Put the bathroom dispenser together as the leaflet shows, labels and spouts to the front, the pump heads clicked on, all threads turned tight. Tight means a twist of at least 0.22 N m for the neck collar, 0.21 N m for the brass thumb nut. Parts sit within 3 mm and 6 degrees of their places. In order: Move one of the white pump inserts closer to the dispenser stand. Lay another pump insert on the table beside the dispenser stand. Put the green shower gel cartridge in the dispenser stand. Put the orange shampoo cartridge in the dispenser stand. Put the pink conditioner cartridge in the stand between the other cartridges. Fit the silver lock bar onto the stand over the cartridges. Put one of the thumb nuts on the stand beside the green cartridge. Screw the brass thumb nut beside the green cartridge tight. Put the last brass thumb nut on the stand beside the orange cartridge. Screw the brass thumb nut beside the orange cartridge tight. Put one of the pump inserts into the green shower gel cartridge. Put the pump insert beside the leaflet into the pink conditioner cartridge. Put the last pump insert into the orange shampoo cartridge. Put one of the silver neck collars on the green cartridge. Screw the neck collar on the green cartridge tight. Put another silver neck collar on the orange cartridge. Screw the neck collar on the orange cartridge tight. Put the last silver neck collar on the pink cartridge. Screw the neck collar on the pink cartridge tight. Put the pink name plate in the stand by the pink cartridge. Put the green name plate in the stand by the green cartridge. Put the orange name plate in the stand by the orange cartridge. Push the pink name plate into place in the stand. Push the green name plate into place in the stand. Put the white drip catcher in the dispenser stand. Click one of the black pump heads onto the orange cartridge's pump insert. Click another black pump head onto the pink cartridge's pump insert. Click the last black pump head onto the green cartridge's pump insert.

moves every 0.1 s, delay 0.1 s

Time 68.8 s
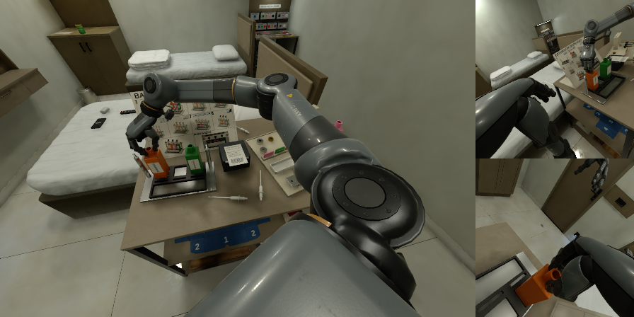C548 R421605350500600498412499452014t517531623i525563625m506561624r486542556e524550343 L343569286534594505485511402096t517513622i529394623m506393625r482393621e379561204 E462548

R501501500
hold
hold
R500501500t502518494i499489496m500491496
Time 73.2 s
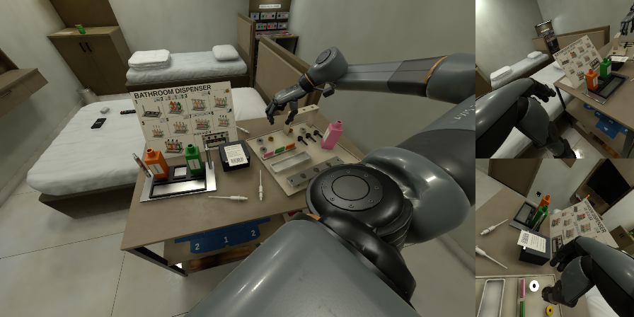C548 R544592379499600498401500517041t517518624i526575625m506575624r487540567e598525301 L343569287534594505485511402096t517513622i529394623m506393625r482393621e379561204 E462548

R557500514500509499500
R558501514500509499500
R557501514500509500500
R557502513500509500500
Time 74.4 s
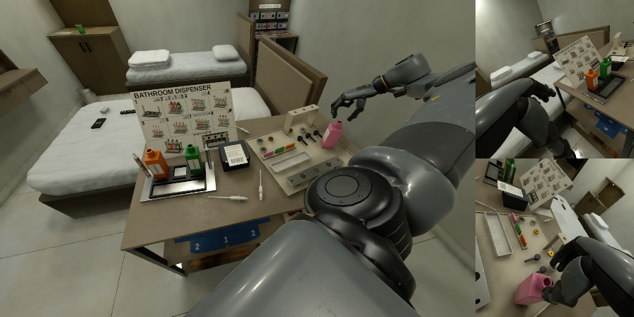C548 R612598395500600498414501552041t517518624i526575625m506575624r487540567e595532311 L343569286534594505485511402096t517513622i529394623m506393625r482393621e379561204 E462548

R500500500
hold
hold
hold
R500507500
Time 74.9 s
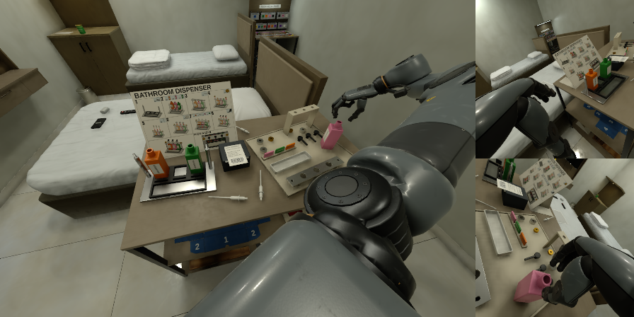C548 R612598396500600498414501552041t517518624i526575625m506575624r487540567e595533312 L343569287534594505485511402096t517513622i529394623m506393625r482393621e379561204 E462548

R500513500
R500515500
R500514501501500500500
R500512501
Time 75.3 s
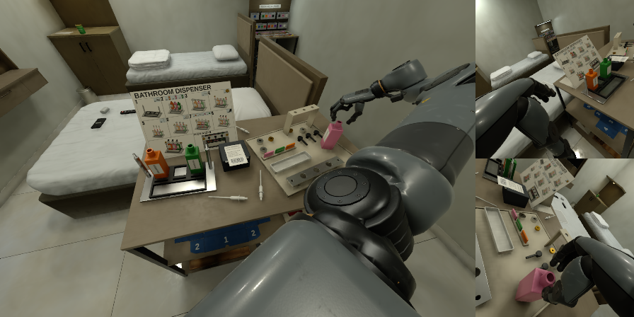C548 R612603396500600498414501552041t517518624i526575625m506575624r487540567e595534313 L343569287534594505485511402096t517513622i529394623m506393625r482393621e379561204 E462548

R500510499
R500506499
hold
hold
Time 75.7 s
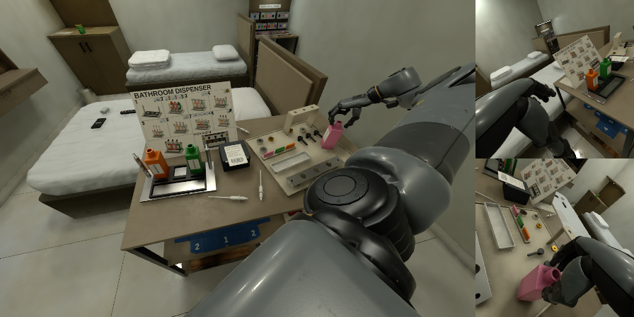C548 R612607396500600499414501552041t517518624i526575625m506575624r487540567e594535313 L343569287534594505485511402096t517513622i529394623m506393625r482393621e379561204 E462548

hold
hold
R500499500
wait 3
Rt500505500i499494500m500495500
hold
Ri499494500m500495500
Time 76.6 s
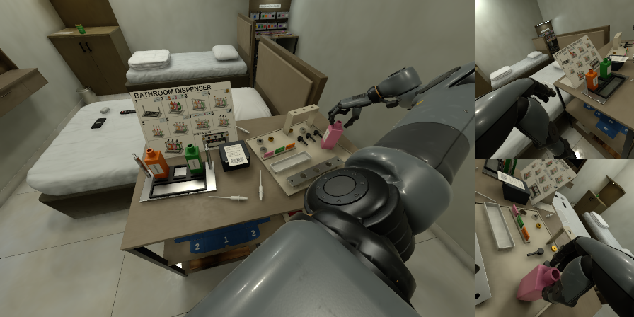C548 R612607396500600499414501552036t517520624i526573625m506573625r487540567e594535313 L343569287534594505485511402096t517513622i529394623m506393625r482393621e379561204 E462548

Rt500504500i499494500m500495500
Rt500504500i499494500m500495500
Rt500504500i499494500m500495500
Rt500504500i500498500m500495500
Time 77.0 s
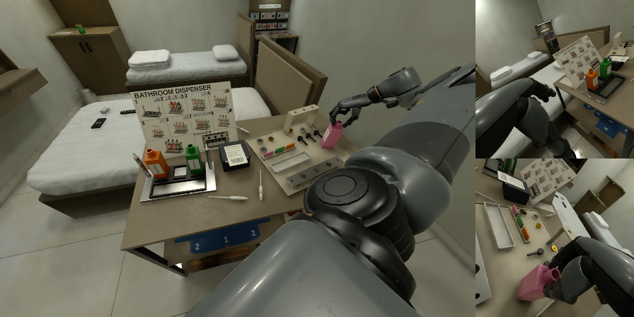C548 R612607396500600499414501552025t517525624i525566625m506567625r487540567e594535313 L343569287534594505485511402096t517513622i529394623m506393625r482393621e379561204 E462548

Rt500504500m500495500
R500500500t500504500m500495500
Rt500505500m500495500
Rt500505499i500495499m500498499
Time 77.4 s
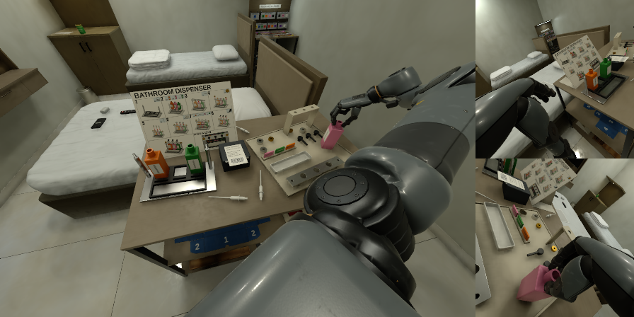C548 R612607396500600499414501552018t517528624i525565625m506562625r487540567e594535313 L343569287534594505485511402096t517513622i529394623m506393625r482393621e379561204 E462548

Rt501514495i499490497m500493496r500500498
R500500500t502523491i499486495m500489494r500500497
Rt502522492i499488496
R499493499t501516495i499491497m500492497r500500497
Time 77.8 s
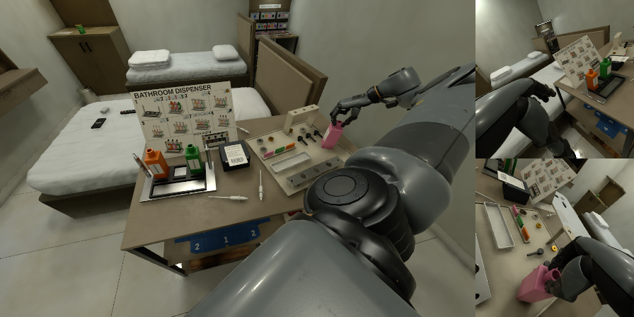C548 R612607396500600499414501552015t517530623i525562625m506561624r487540565e594535313 L343569286534594505485511402096t517513622i529394623m506393625r482393621e379561204 E462548

R498483498r500500497
R492479494500498500500t501517494
R481481487500495501500m500492496r500500497
R468487479500491501500t502520493i499489496m500490495e510484474
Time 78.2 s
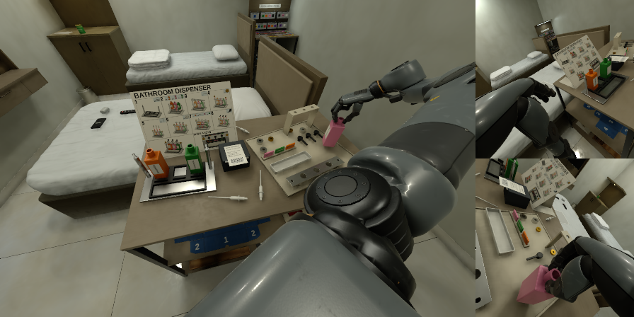C548 R609601394500600499413501550015t517530623i525562625m506561624r487540561e595532310 L343569286534594505485511402096t517513622i529394623m506393625r482393621e379561204 E462548

R457492473500487500500t503522492i499488496m500489495r500500497e511485470
R450495469500484500500t503523492i499487496r500501498
R448496468500484500500r500501498
R448497468500484501500m500489495
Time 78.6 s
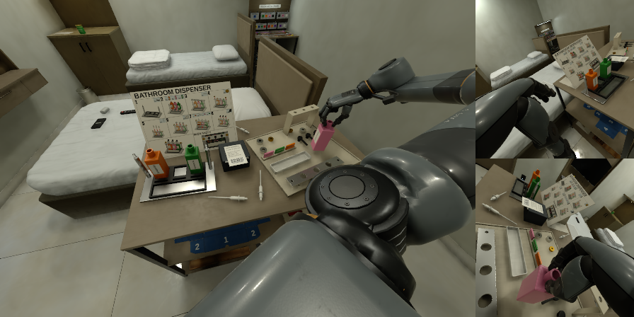C548 R590598382501600499405501531015t517531623i525562625m506561624r487541558e599526298 L343569286534594505485511402096t517513622i529394623m506393625r482393621e379561204 E462548

R449497467499484501500
R449497467499484501500r500501499e502495485
R448497468500484501500e502498488
R448497468500484501500e501498492
